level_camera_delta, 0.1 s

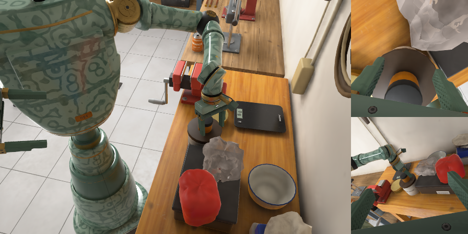R -286 426 407, 92 26 30, 22 28 -93, 110. L 139 721 652, 10 98 -15, -86 1 -52, 73. Camera 878, 1 72 70, 100 -1 0

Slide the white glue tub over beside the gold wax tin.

R500500500 L500518500500500500500
